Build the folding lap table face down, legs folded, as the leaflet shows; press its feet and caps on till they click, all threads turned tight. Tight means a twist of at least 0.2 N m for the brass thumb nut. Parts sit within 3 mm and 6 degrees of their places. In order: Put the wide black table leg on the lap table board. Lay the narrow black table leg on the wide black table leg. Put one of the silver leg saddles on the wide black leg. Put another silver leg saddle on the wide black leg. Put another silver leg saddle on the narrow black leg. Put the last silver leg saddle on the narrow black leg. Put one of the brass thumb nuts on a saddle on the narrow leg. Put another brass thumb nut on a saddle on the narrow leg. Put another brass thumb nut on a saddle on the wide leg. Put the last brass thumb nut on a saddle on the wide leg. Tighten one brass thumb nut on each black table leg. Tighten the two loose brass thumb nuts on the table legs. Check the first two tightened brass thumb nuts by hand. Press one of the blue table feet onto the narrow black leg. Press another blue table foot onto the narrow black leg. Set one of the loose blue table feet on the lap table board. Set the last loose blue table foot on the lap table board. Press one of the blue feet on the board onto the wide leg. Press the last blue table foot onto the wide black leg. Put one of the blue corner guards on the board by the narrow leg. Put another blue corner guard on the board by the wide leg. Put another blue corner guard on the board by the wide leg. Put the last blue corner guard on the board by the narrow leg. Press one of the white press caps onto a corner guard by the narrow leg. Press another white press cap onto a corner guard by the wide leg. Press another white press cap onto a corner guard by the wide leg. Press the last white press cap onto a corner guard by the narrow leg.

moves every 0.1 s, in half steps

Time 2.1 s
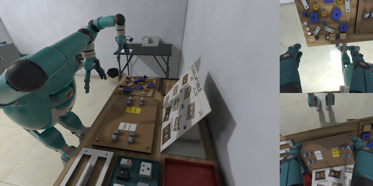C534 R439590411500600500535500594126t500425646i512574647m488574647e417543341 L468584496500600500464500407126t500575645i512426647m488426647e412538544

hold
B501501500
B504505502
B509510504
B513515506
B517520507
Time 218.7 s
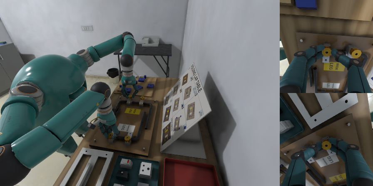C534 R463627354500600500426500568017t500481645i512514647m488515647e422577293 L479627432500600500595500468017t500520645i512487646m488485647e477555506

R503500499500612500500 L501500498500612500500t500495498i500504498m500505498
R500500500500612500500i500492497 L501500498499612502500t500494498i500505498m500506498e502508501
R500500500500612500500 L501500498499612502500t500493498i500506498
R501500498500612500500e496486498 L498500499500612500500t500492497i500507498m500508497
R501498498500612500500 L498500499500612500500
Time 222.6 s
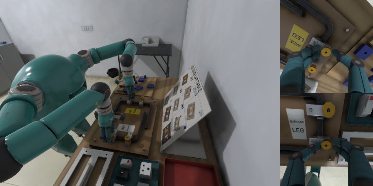C534 R463627354500600500497500400032t500475646i512524647m488524647e421571292 L479627432500600500460500592031t500524645i512477646m488476646e480567507

R500502500500386500500 L500500500500382500500
R500500500500384500500 L500500500500382500500
R500498500500382500500e500502500 L501500498500382500500e497488501
R500500500500382500500 L501500498501382498500
R500500500500384500500 L500500500501382498500
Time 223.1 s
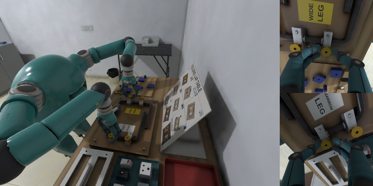C534 R463627354500600500587500450032t500475646i512524647m488523647e421573292 L480627432500600500400500506031t500524645i512477646m488476646e479563507

R500502500500384500500 L498502499500382500500e497488501
R500500500500382500500 L500500500500382500500
R500500500500382500500e502502501 L500498500500380500500
R500500500501382498500 L500500500500382500500
R500500500501382498500 L500500500501382498500
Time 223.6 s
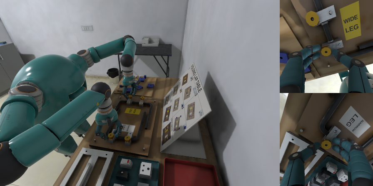C534 R463627354500600500584500554032t500475646i512524647m488523647e421575292 L479627432499600500449500414031t500524645i512477646m488476646e479561507

R500502500500384500500 L500500500501382498500e497488501
R500500500500384500500 L500500500500382500500
R500500500500384500500e502502501 L500500500500382500500
R500500500498382499500 L500500500500382500500e496486498
R500500500498382499500 L500500500500380500500
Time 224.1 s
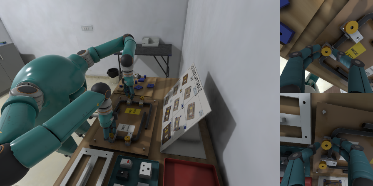C534 R463627354500600500492500600032t500475646i512524647m488523647e422576293 L479627432499600500553500415031t500524645i512477646m488476646e478558506

R500500500500382500500 L500498500500380500500
R500500500500382500500 L500502500500380500500
R500500500500382500500e500502500 L500500500500382500500e495482496
R500500500500384500500 L500500500500382500500
R500500500500384500500 L500500500500382500500
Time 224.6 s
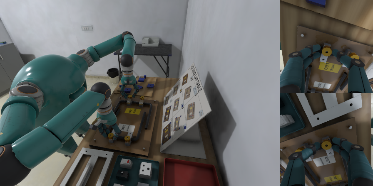C534 R463627354500600500408500539032t500475646i512524647m488523647e422577293 L479627432500600499600500509031t500524645i512477646m488476646e477554506

R500500500500382500500 L500500500500382500500
R500500500500382500500e498502499 L502500501502382501500e496484494
R500500500500382500500 L500500500502380501500
R500500500500408500500 L500500500500406500500
R500500500500456500500 L500500500500454500500
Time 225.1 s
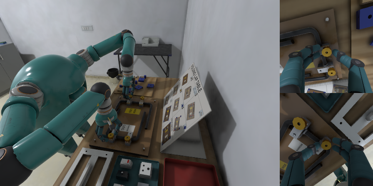C534 R463627354500600500418500442032t500475646i512524647m488523647e422579293 L479627432499600500543500590031t500524645i512477646m488476646e476552505

hold
hold
R500502500500500500500t500505500i500495500m500495500 Lt500497500i500504500m500504500
Lt500496500m500505500
Rt500505500i500495500m500495500 Li500504500
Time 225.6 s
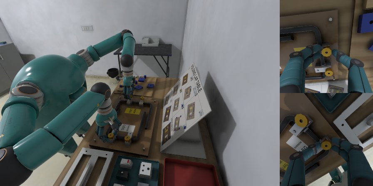C534 R463627354500600500421500438025t500478646i512521647m488520647e422579293 L479627432499600500539500592026t500522645i512479646m488479646e476551505

Rt500506500i500495500m500494500 Lt500496500i500504500m500505500
Rt500500499i500495500m500495500 Lt500501500i500504500m500505500
Ri500495500m500498500 Li500504500
Rt500499499i500494499m500500499 Lt500502500i500504500m500505500
Ri500494500 Li500504500m500505500
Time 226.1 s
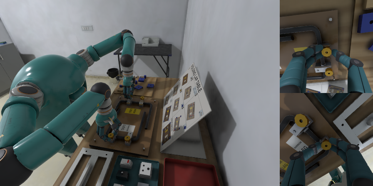C534 R463627354500600500421500438021t500478645i512514647m488517647e422579293 L479627432499600500539500592021t500522645i512484647m488485647e476552505

Rt500509498i500494498m500492498 Li500505500m500501500
Rt500516494i500490495m500487495 Lt500495499i500503499m500503499
Rt500512496i500493496m500491497 Lt500486496i500509496m500510496
Rt500513495i500492496m500490496 Lt500483494i500512495m500513495
R500498500501506498500t500515494i500490496m500488496 L500500500500506500500t500485494
R500498500501542498500t500516494i500489496m500487496 L500500500500544500500t500485494i500513495m500514494
R500498500500582500500 L500500500500586500500
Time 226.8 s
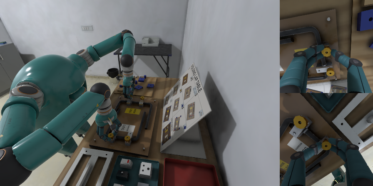C534 R463627354501600500414500449017t500481645i512513646m488516646e422579292 L479627432499600500551500586016t500519645i512486646m488486646e477552505

R502498501500602500500i500489495m500486495e502490501 L500500500500606500500e503508503
R502498501500606500500i500488495 L500500500500610500500t500484494i500513495
R500498500500606500500t500517493i500487495m500485494 L500500500500612500500t500481492i500515494m500516494
R500498500500606500500t500519492i500485494m500483493 L500500500500612500500t500479491i500516493m500517493e503512503
R502498501500606500500t500520491i500484493m500482492 L500500500499610502500t500478490i500517492m500518492
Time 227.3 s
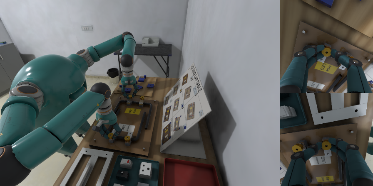C534 R463627354500600500409500541016t500481645i512513646m488516647e422578293 L479627432500600500600500503015t500519645i512487646m488487646e477555506

R502498501500606500500t500521490m500481492 L500500500499612502500e501506503
R502498501500608500500 L500500500500612500500i500517493
R503498499500608500500e498490499 L500500500498612499500
R503498499500606500500 L498500499500610500500
R502498501500598500500 L498500499500602500500
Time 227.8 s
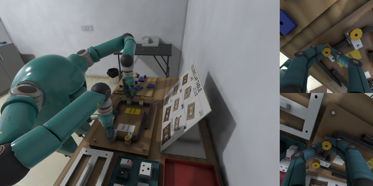C534 R463627354499600500484500599015t500482645i512513646m488515646e422576293 L479627432500600500554500416015t500519645i512487646m488487646e478558507

R501498498500564500500 L498500499500566500500
L498498499499526502500
hold
L498500499500500500500
hold
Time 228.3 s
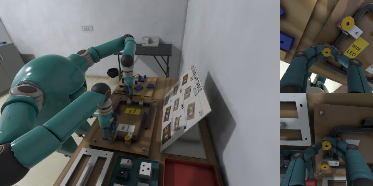C534 R463627354499600500512500599015t500482645i512513646m488515646e422576293 L480627432499600500527500404015t500519645i512487646m488487646e478559507

R503498499498502499500 L498498499500502500500
R503498499498518499500 L498498499500516500500
R501498498500534500500 L498500499500534500500
R501498498501546498500 L498500499500546500500
R503498499500554500500 L498498499500554500500e500500500
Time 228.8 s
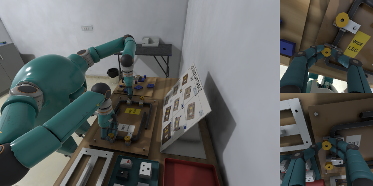C534 R463627354500600500534500594015t500482645i512513646m488515646e421576292 L480627432500600500506500400015t500519645i512487646m488487646e478560507

R503498499500558500500 L498500499500558500500
R501498498500558500500e499488502 L498500499499558502500
R501498498498558499500 L498498499499558502500
R501498498498560499500 L498500499500558500500
R501498498500560500500 L498500499500560500500
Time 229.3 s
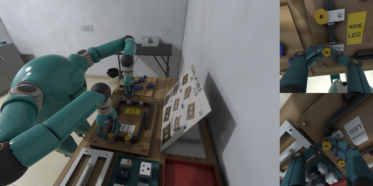C534 R463627354500600500577500564015t500482645i512513646m488515646e421575293 L480627432500600500454500411015t500519645i512487646m488487646e479561507

R503498499500558500500 L498498499500560500500e499498502
R503498499500558500500 L498500499499558502500
R501498498500558500500 L498500499499558502500
R502498496500550500500 L501498498500550500500
R502498496500538500500 L501500498500538500500
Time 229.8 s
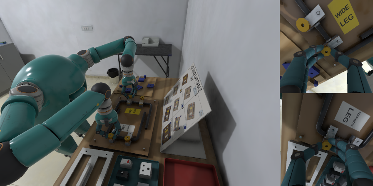C534 R463627355499600500598500518015t500482645i512512646m488515646e421575292 L479627432499600500416500445015t500519645i512486647m488488646e479562507

R502498496500522500500 L499500497500520500500
L498498499500508500500i500520491m500516493
Rt500520491i500486494m500480491
hold
R502498496498506499500
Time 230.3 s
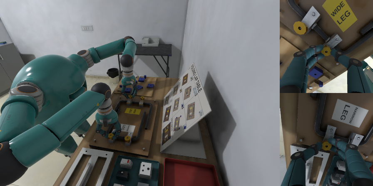C534 R463627355499600501600500510015t500482645i512511646m488515646e421575292 L479627432500600500412500452015t500519645i512485647m488488646e479563507

R502498496498522499500
R502498496500538500500
R502498496500542500500e496490498
R502498496500538500500
R500498496500526500500 L500500500
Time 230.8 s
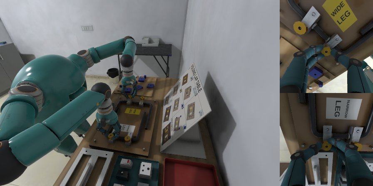C534 R463627355500600500598500482015t500481645i512510646m488516647e421574293 L479627432500600500412500452015t500519645i512485647m488488646e479562507

R500498496t500521491i500490495
hold
hold
R498498495497520501500i500491496m500478490
R498498495497538501500
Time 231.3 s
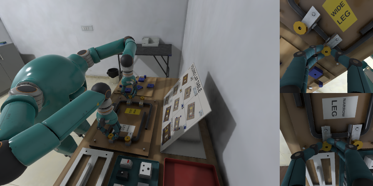C534 R463627355500600500596500472013t500482645i512509645m488517647e422574293 L479627432500600500412500452015t500519645i512485647m488489646e479563507

R498498495500542500500
R499498493500538500500 Lm500514494
R497498492499524502500i500495497m500476489
hold
hold
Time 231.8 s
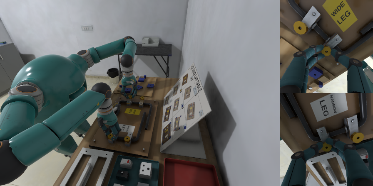C534 R463627355500600501586501449012t500483644i512506644m488517647e421574293 L479627432500600500412500452015t500519645i512485647m488489646e479563507

R498498495498522499500
R498498495498540499500i500497498
R496498494499544502500
R496498494499540502500i500499499m500473488
R496498494499526502500
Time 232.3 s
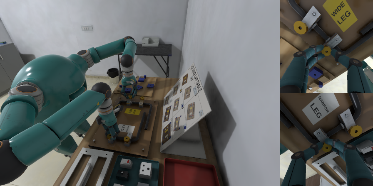C534 R464627355500600501569500428011t500483644i512504643m488518647e422573293 L479627432500600500412500452015t500519645i512486647m488489646e479563507

Rt500520491i500501501m500472487
hold
Ri500493496m500474488
R496500494t500514494i500494497m500480492 Lt500483493i500515494m500510496
R497500497500500500500t500505498i500499499m500493498 L499500502t500494498i500505498m500503499
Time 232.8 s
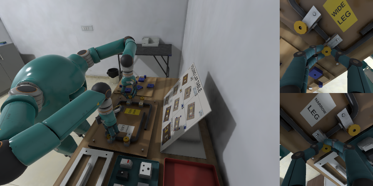C534 R464627355500600501566501425009t500483644i512500641m488517647e421573293 L479627432500600500412500452015t500520645i512486647m488489646e479563507

R498500499t500499500i500505502m500501500 L498500499t500501500i500499500m500499500
Rt500498500i500507503m500502500 L498500499500500500500t500502500i500498500m500498500
Rt500497500i500507502m500503500 Lt500503500i500497500m500497500
Rt500496500i500507501m500503499 Lt500504500i500497500m500496500
R500502500t500493500i500515502m500505499 Lt500505500i500493500m500489500
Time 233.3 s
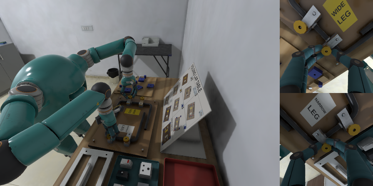C534 R463627355500600501566501424018t500479645i512507644m488521647e421573293 L479627432500600500412500452023t500523645i512481647m488486646e479563506

Ri500514503m500503500 Lt500502501m500488500
Rt500498500i500512502 Lt500500501i500496500m500491500
R500500500t500503501i500499502m500495500 Lt500496500i500506499m500504500
R496498498i500497501 Lt500495500i500506500m500504500
R491498496t500504501m500494500 L499500497t500495500m500505500
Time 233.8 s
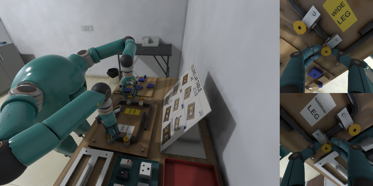C534 R463627355500600501566501425026t500477645i512518647m488521647e421573293 L479627432500600500412500452026t500523645i512480647m488479646e479563506

R489498495t500505500i500494500m500495500 Lt500495500i500505500m500505500
R491498496t500505500i500494500m500499500 L499498497t500495500i500506500
Rt500506500i500494500m500501500 Lt500497500i500501500m500505500
Rt500505498i500495498m500495498 Lt500498499i500502499m500501500
Rt500513495i500488495m500488496 Lt500489496i500509496m500507497
Rt500521490i500482491m500482493 Lt500481491i500516493m500514494
R498500499t500522489i500480491m500482493 Lt500483493i500515495m500513495
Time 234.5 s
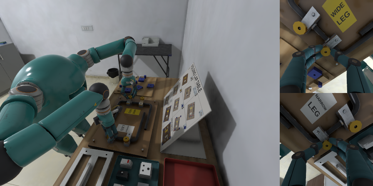C534 R462627354500600501566501425016t500483645i512514647m488516646e420573292 L479627431499600500412500452017t500517645i512483646m488484646e479563506

Rt500523489i500480491m500482493 Li500514495
Lt500482492i500516494m500513495
Lt500480491i500518493m500515494
Lt500478489i500519492m500517493
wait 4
L500496500
hold
hold
R502498501500498500500 L501496503500500500500
R507500503 L504496506500498500500
R514498508500498500500 L504496511
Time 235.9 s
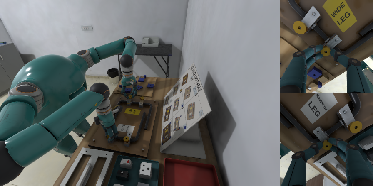C534 R462627354500600501567501426015t500483645i512513647m488516646e420573292 L479627432500600500413500451016t500517645i512484647m488485646e479563506

R519498511500496500500t500520491i500483493m500485495 L505498513500496500500
R522498510t500522489i500481491m500483494 L506498516
R520498509500496500500 L505496513500496500500
R518500508501496498500 L504496511
R515498507501498498500t500523489 L502498510500498500500
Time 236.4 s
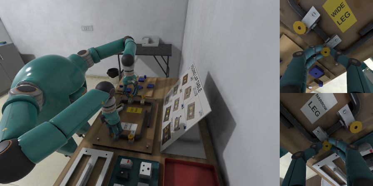C534 R467627357500600501570501428015t500482645i512513646m488516646e425574295 L481627435500600500414500448016t500517645i512484647m488485646e478563509

R509498504
L501496503
hold
hold
hold
R502498501500512500500
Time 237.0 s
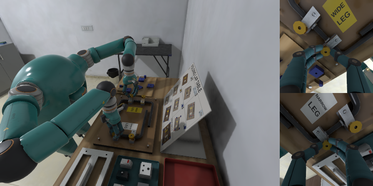C534 R467627357500600501569501428015t500482645i512513646m488516646e426575295 L481627435500600500415500448016t500517645i512484647m488485646e478563510

R502498501500526500500e498490499
R504500502500532500500
R502498501501532498500
R503498499500532500500
R501500498500530500500i500484492m500481492
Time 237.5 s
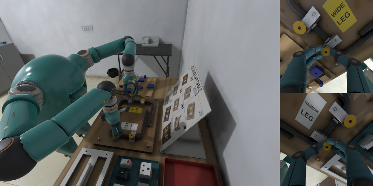C534 R468627357500600501547501411013t500483645i512508645m488517647e426573295 L481627435500600500415500448016t500517645i512484647m488485646e478563510

R498500499500520500500i500488495
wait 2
Rt500517493i500493497m500484494 Lt500483493i500515495m500512496
Rt500506498i500497499m500494499 Lt500494498i500505499m500504499
Rt500499500i500501500m500501500 Lt500501500i500499500m500499500
Rt500498500i500502500m500502500 L499498502t500502500i500498500m500498500
Rt500497500i500503500m500503500 Lt500503499i500497499m500497499
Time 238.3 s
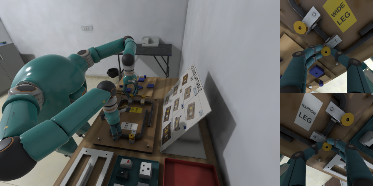C534 R468627357501600501541501409016t500481645i512509645m488519647e426573295 L481627435500600500415500448020t500520646i512482647m488483646e478562510

Rt500496500i500504500m500504500 Lt500503499i500496499m500496499
Rt500493500i500514500m500506499 Lt500506500i500493500m500494500
Rt500495500i500517500m500504499 Lt500504501i500495500
Ri500517501 Lm500496501
Ri500507501
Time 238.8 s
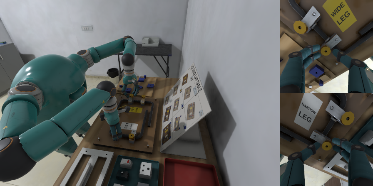C534 R468627357501600501541501409033t500475645i512525646m488525646e425573295 L481627435500600500415500448032t500525646i512476647m488477646e478562510

Ri500500501
hold
Ri500497500
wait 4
L500502500
hold
hold
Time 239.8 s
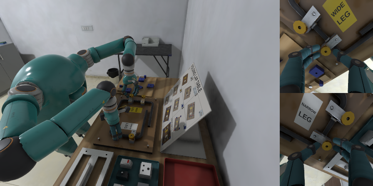C534 R468627357500600501541501409033t500474645i512525646m488525646e425573295 L481627435500600500415500448033t500525646i512476646m488476647e478563510

hold
R500480500 L500480500
R504462500500496500500 L504464500
R527462493500474500500 L527462493
R554474487500448500500 L554472487
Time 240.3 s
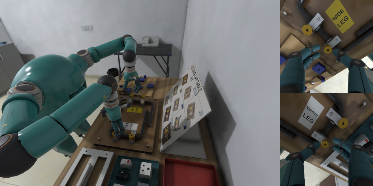C534 R472620356500600501553501415033t500474645i512525646m488525646e426571296 L485621434500600500415500448033t500525646i512476646m488476647e477561509

R575488481497430501500 L576486482e510496474
R579498481498426499500 L583498483
R557510486498446499500 L561508486
R532516493498470499500m500499500 L535516492
R512514499500486500500 L512514497
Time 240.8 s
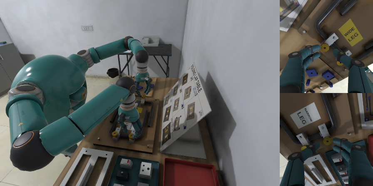C534 R486622353499600500586501448033t500474645i512525646m488525646e434575301 L500622431500600500415500448033t500525646i512476646m488476647e480562503

R503504499
L500500500
hold
R500502500 L500502500
R500512500e498496499 L500510500
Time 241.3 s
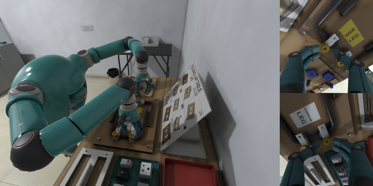C534 R486622353499600500586501449033t500474645i512525646m488524646e434575301 L500622431500600500415500448033t500525646i512476646m488476647e480562503

R500520500 L502520501
R500524500 L503524499
R499524502 L503524499
R499514502 L501514498
hold
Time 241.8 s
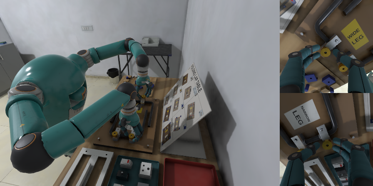C534 R486627353499600500586501449033t500474645i512525646m488524646e433576301 L501627430500600500415500448033t500525646i512476646m488476647e481565503

hold
hold
Rt500504500i500495500m500496500 Lt500494500i500505500m500505500
hold
Rt500504500m500496500 Lt500494500m500505500
Rt500504500i500495500m500496500 Lt500494500i500505500m500505500
